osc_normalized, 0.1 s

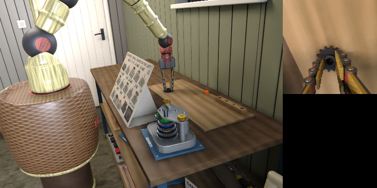R 584 349 37, 0 0 -100, 100 3 0, 23. Base. Camera 428 -911 494, -1 93 -36, 99 -3 -10

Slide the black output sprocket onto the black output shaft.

[0.000, 0.000, 0.029, 0.000, 0.000, 0.000, 0.79, 0.000, 0.000, 0.000]
